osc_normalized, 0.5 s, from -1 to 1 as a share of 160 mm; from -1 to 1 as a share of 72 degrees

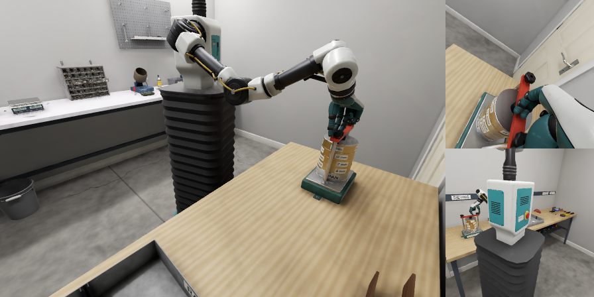R 612 -230 246, 0 0 -100, 50 87 0, 50, tips 8 8 124, 24 72 125, 7 73 126, -10 40 65, -21 39 59. Base. Camera 518 -946 484, -36 82 -45, 92 40 0

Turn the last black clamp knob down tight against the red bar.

[0.186, -0.081, 0.000, -0.002, -0.001, 0.000, 0.30, 0.067, 0.075, -0.005, 0.000, 0.000, 0.000, 0.000, 0.000, 0.000, 0.000, 0.000, 0.000, 0.000, 0.000, 0.000, -0.001, 0.004, 0.001]
